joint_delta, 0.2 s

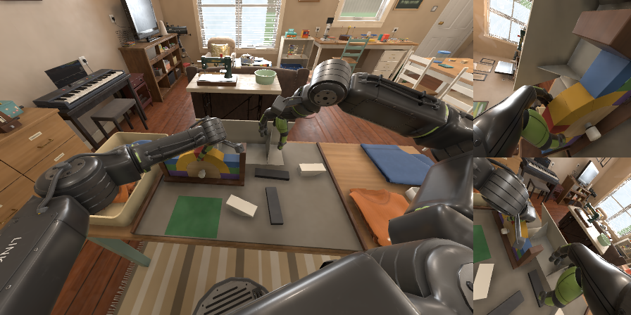R joints 99 73 -79 125 79 -78 44, 430 -269 1077, -1 0 -100, 98 17 -1, 63, tips 15 8 124, 24 85 126, 6 86 126, -10 40 66, -21 40 59. L joints 84 -3 -91 70 39 -82 42, 592 -58 948, 20 46 -87, -91 42 1, 62, tips 14 -8 124, 24 -85 125, 6 -85 125, -10 -40 62, -22 -39 56. Torso joints 410. Base. Head -20 45. Camera 100 -31 1388, 66 -24 -71, -34 -94 0

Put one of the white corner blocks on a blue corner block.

R493505500504502516479501t499499500i500500500m500500500l500501500 L508501507502505494494501t500500500m500500500r500499501l501500502 B500500500
